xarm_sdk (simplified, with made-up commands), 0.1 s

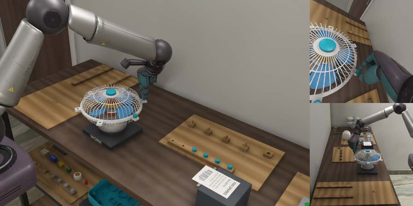R 594 -104 152, 0 0 -100, 55 84 0, 2, tips 15 35 124, 16 59 126, 7 45 63, -10 43 56, -22 42 51. Base. Camera -213 -782 751, 68 52 -52, 63 -78 3
arm.set_servo_cartesian([594.1, -103.7, 151.7, 179.9, 0.1, 146.7])
arm.set_gripper_position(14)
arm.move_thumb(15.1, 35.1, 124.0)
arm.move_index(15.6, 58.7, 125.7)
arm.move_middle(6.6, 44.6, 62.5)
arm.move_ring(-10.2, 43.4, 55.6)
arm.move_little(-22.1, 42.0, 50.5)
base.move(0.0, 0.0, 0.0)

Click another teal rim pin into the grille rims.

arm.set_servo_cartesian([593.8, -103.3, 144.7, 179.9, 0.1, 146.7])
arm.set_gripper_position(0)
arm.move_thumb(16.0, 49.8, 119.0)
arm.move_index(17.7, 44.1, 120.5)
arm.move_middle(6.5, 44.6, 62.4)
arm.move_ring(-10.3, 43.7, 55.5)
arm.move_little(-21.8, 42.0, 50.4)
base.move(0.0, 0.1, 0.0)
